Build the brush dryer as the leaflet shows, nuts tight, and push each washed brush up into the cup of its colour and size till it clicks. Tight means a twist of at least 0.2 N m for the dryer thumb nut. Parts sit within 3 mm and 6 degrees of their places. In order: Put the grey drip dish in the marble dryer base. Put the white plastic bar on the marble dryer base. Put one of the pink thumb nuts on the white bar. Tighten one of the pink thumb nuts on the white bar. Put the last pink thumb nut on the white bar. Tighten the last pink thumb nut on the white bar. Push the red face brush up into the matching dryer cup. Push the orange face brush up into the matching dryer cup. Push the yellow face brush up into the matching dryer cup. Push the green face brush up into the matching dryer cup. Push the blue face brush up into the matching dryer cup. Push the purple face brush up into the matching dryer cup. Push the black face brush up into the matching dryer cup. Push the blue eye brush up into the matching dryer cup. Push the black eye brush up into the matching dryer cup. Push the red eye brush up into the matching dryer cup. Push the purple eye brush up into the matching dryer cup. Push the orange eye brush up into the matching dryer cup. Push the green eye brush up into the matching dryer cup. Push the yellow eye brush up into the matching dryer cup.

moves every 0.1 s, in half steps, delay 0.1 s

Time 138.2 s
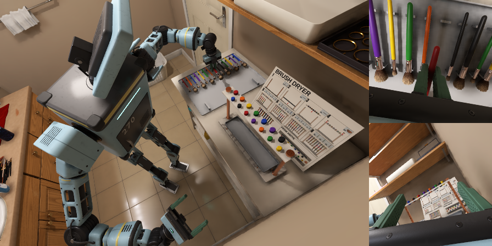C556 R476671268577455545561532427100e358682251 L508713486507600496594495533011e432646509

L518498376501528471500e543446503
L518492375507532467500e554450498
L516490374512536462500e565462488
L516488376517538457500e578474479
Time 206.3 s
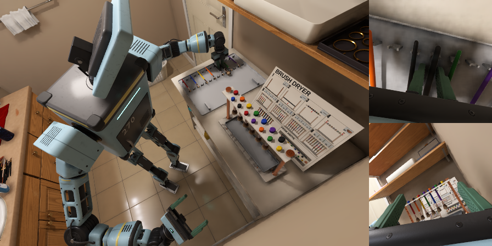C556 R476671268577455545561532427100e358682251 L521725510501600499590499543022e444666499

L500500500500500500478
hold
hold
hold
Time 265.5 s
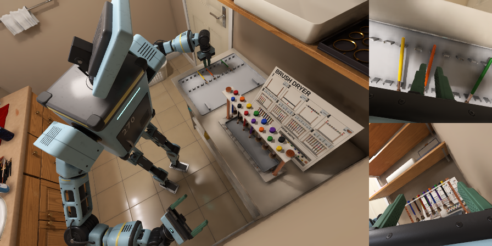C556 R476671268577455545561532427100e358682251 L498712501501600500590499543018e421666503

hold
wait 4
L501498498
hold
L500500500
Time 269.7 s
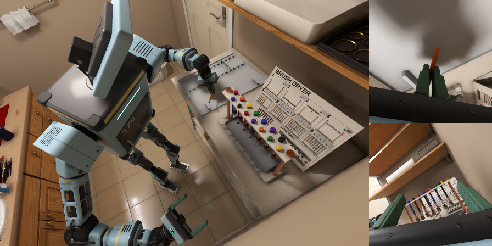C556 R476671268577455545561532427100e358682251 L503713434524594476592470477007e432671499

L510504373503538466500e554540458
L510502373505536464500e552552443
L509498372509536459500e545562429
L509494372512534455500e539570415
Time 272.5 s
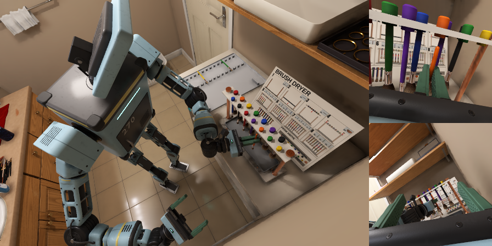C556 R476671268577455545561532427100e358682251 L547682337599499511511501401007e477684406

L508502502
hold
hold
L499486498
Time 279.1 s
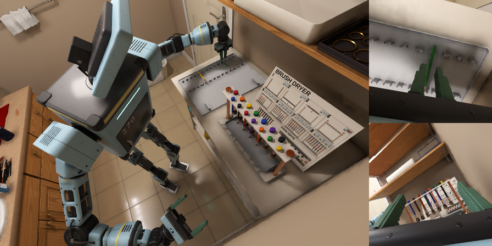C556 R476671268577455545561532427100e358682251 L528712516501600500590499543018e452659499

L505542489
L506544493501500498500
L503540497
L500532500
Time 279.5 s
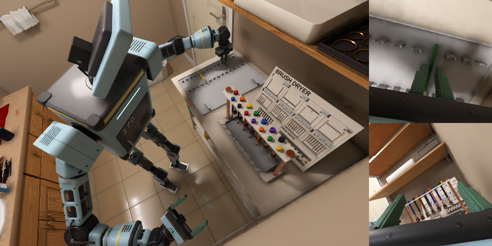C556 R476671268577455545561532427100e358682251 L529720514501600500590499544018e453662498

L500518500
hold
L500500500
L500500500500500500482
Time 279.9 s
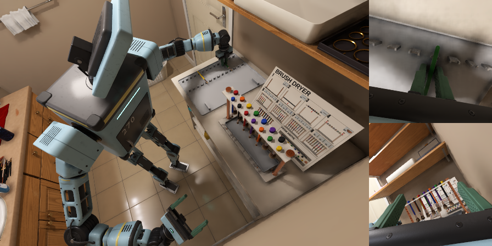C556 R476671268577455545561532427100e358682251 L529725514501600500590499543018e453664497

hold
hold
hold
hold
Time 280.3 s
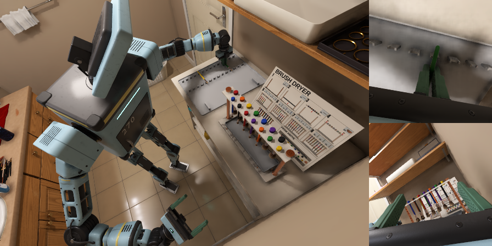C556 R476671268577455545561532427100e358682251 L529725514501600500590499543007e453664496

hold
L500478500
L500454500
L500434494500502500500
L495430480498506499500
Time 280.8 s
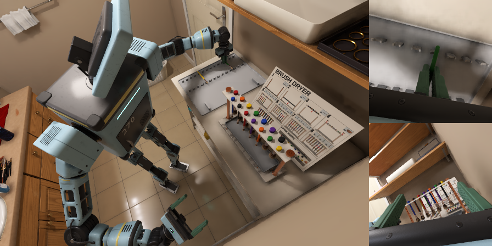C556 R476671268577455545561532427100e358682251 L529718514502600500590499543007e452662498

L491452454494514498500
L485480430493522496500
L482500404493530494500
L480504387492534492500
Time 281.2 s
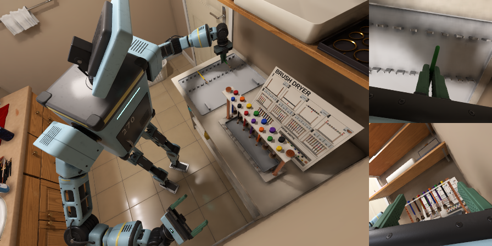C556 R476671268577455545561532427100e358682251 L526710502504600497595497532007e448662500

L478506379490538489500
L479506375490538489500
L479508375491538487500
L479506375494538484500
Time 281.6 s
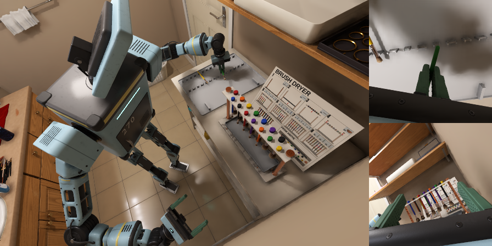C556 R476671268577455545561532427100e358682251 L521711476510599489599491505007e442669498

L477506374494538482500
L479506373495538480500
L481506375497536479500
L479504375497536479500e507524481
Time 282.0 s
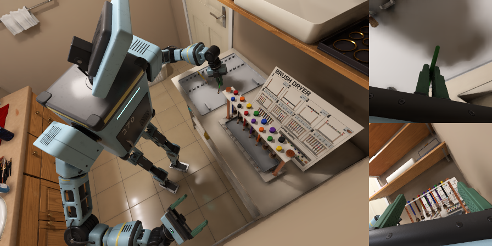C556 R476671268577455545561532427100e358682251 L516712449519597482595477477007e439674496

L479504375500536475500e512528476
L481502375501536473500e519526474
L479502375503534472500e525530467
L479500375504532468500e526538457
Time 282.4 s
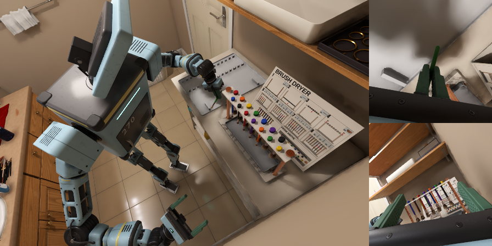C556 R476671268577455545561532427100e358682251 L511713422531592477580461454007e442679491

L478498377507532465500e524546446
L482496378508530461500e524552432
L493490376511526457500e526556418
L506482375514524454500e529554404
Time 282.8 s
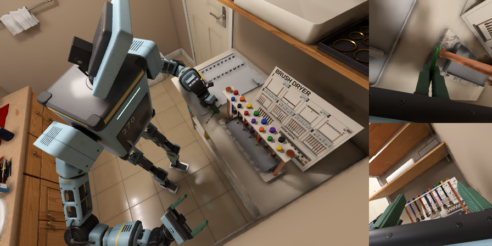C556 R476671268577455545561532427100e358682251 L506713396549583473554446435007e447689480

L522470377519520449500e536548392
L532466384524516446500
L543460389526510447500
L549456391531506446500
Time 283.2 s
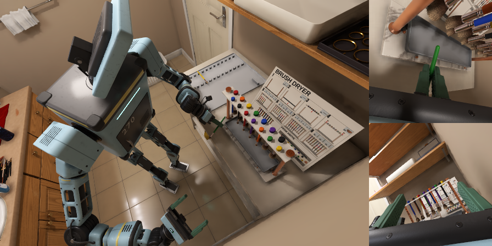C556 R476671268577455545561532427100e358682251 L510706369574563475522443421007e455699457

L554452394536502447500
L557450399540498450500
L560448404544492451500
L562448406547488454500
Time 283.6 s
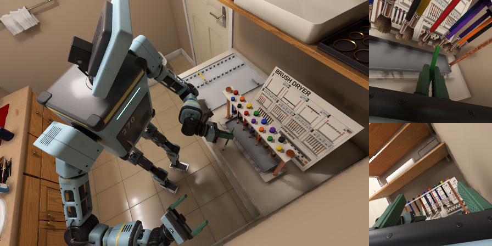C556 R476671268577455545561532427100e358682251 L522695346593535489503462408007e465698430

L560450412546486460500
L558454422544484464500
L546464442536486474500
L533474461527488482500
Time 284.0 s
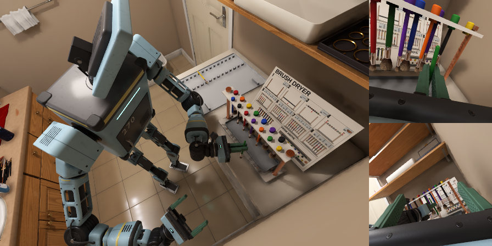C556 R476671268577455545561532427100e358682251 L534685328600506507507493401007e472688403

L517490482
L505500495
L502502501500500500500
hold
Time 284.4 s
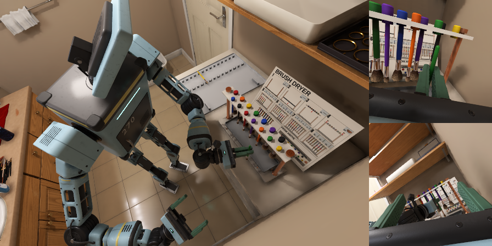C556 R476671268577455545561532427100e358682251 L537682324599499511511501401007e472683394

hold
L520502503499500502500
L542502507
L559502511499500502500
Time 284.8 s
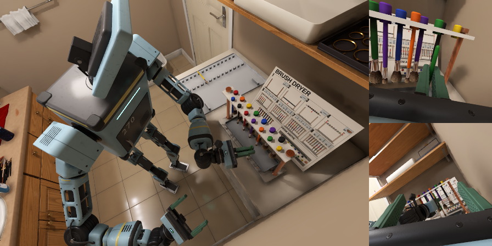C556 R476671268577455545561532427100e358682251 L540682324599499511511501401007e473682394

L565502511
L558502509
L544500505499500502500
L524500502
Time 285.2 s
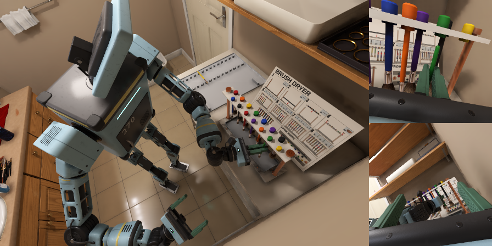C556 R476671268577455545561532427100e358682251 L552683326599500511511501401007e476679394

hold
L500502500
hold
L499498502
L499486502
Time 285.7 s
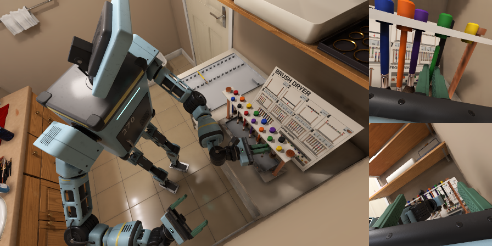C556 R476671268577455545561532427100e358682251 L554683326599501511511501401007e477678393

L499474502
L500464500
L500464500
L500470500
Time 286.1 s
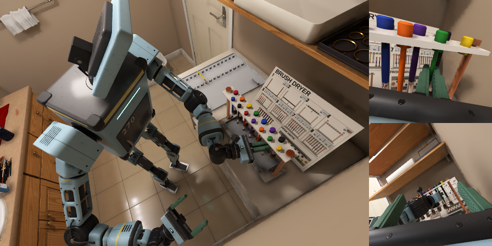C556 R476671268577455545561532427100e358682251 L554677326599501511511501401007e478677394

L500478500
hold
hold
hold
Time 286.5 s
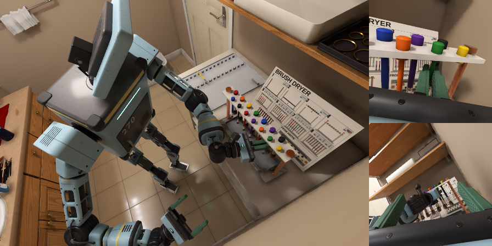C556 R476671268577455545561532427100e358682251 L554674326599501511511501401007e479676394

L500498500
L500502500
L498502501
L496502501
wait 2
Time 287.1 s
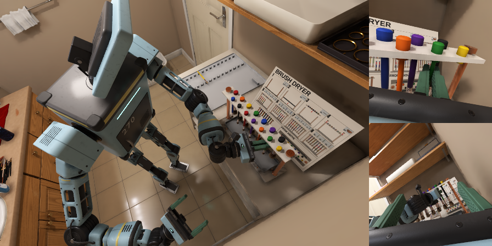C556 R476671268577455545561532427100e358682251 L554674326599501511511501401007e479676394

L496502501500500500514
L496502501500500500511
hold
hold
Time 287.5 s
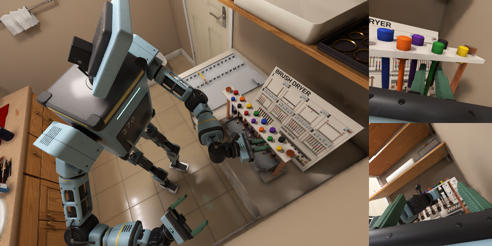C556 R476671268577455545561532427100e358682251 L554674326599501511511501401018e479676394

L496502499
L478504496
L456504495
L432508499497502503500
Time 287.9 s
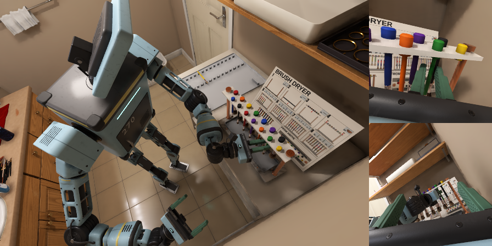C556 R476671268577455545561532427100e358682251 L551674326599501511511501401018e478677394

L420514506490504506500
L433524528477506510500
L453534552464508518500e488544569
L461544577452510527500
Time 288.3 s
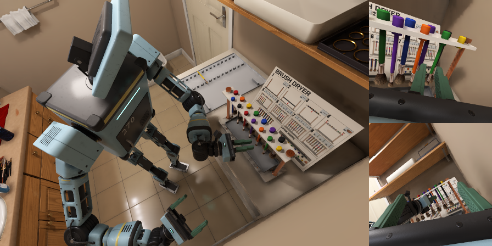C556 R476671268577455545561532427100e358682251 L536678330599509507507489401018e474684400

L457552592443510535500
L453556601442506541500
L450556603443502543500
L452556605447498546500
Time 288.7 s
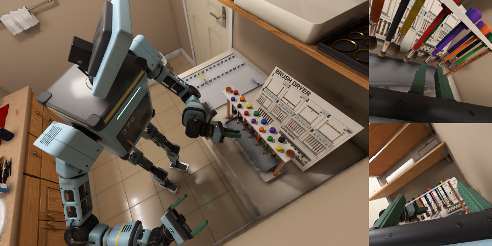C556 R476671268577455545561532427100e358682251 L526689350593535491509453412018e468696423

L454554606452494548500
L455552608458490551500
L455550610462488552500
L456546613468484552500
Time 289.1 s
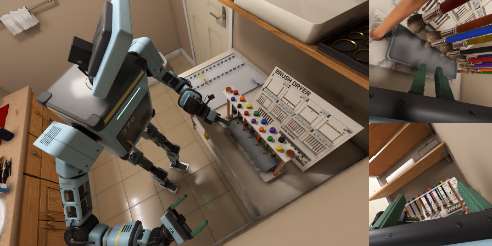C556 R476671268577455545561532427100e358682251 L517701373576562478534434433018e456701447

L460542616474482553500
L465536619480478553500
L469530620485476550500
L468522622490472545500e452474564
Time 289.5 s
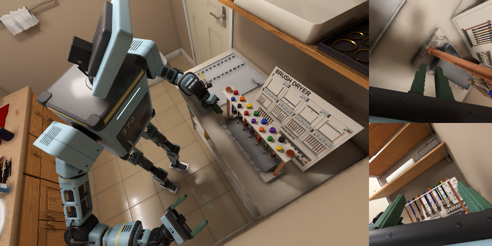C556 R476671268577455545561532427100e358682251 L509709398551582475567444452018e444698468

L468514624494470540500e447476552
L465508625497466536500e444476547
L465504625498464532500e446478540
L463500627501464529500e446472542
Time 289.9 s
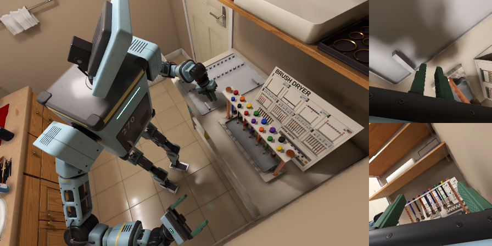C556 R476671268577455545561532427100e358682251 L502711424531593479589464472018e433692481

L463498627504462526500e447454554
L463494627505460522500e447438561
L463494627505460520500e445436554
L461492624508460517500e444446539
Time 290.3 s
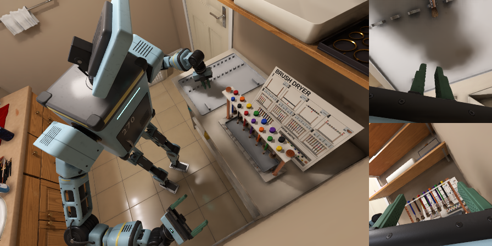C556 R476671268577455545561532427100e358682251 L494710451519597488598481499018e421682492

L461488624509460515500e446444533
L462490620509460513500e446456523
L465488617510462509500e451452520
L469496604509466506500e458464512
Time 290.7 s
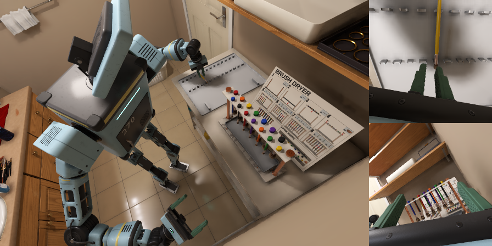C556 R476671268577455545561532427100e358682251 L487708478511599498596490527018e409671500

L474504582507472504500e465484501
L484522552505482503500
L495532526504492501500
L499524510
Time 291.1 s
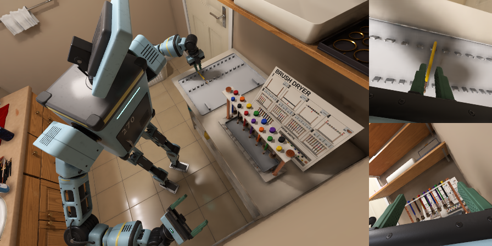C556 R476671268577455545561532427100e358682251 L482710493508600503590491542018e402667501

hold
L500502500500500500500
hold
L502502499
L505514495
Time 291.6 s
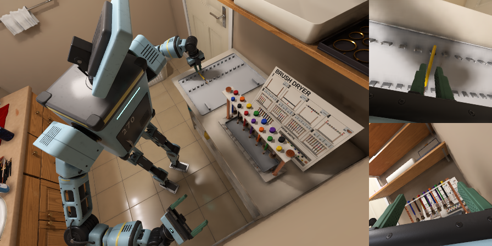C556 R476671268577455545561532427100e358682251 L482712494509600504590490543018e401667500

L508528492
L508538494
L507544496
L505540497
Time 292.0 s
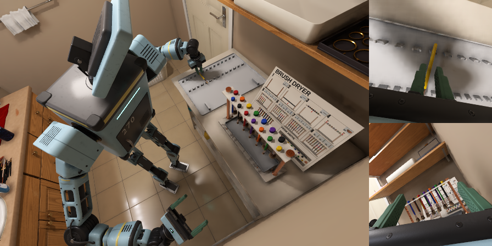C556 R476671268577455545561532427100e358682251 L484718493509600504590490543018e402669500

L504532499
L502518501
hold
hold
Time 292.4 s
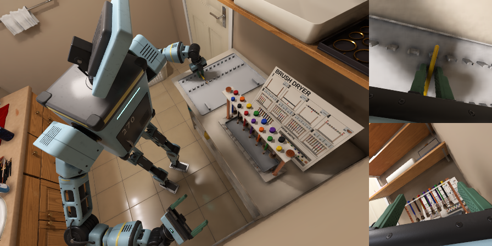C556 R476671268577455545561532427100e358682251 L485725492509600504590490543018e403670499

L498500499500500500482
hold
L500500500
hold
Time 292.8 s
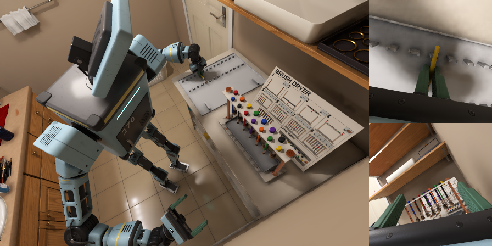C556 R476671268577455545561532427100e358682251 L485725492509600504590490543007e403670499

hold
hold
L500476500
L500452500
L502434492498502499500
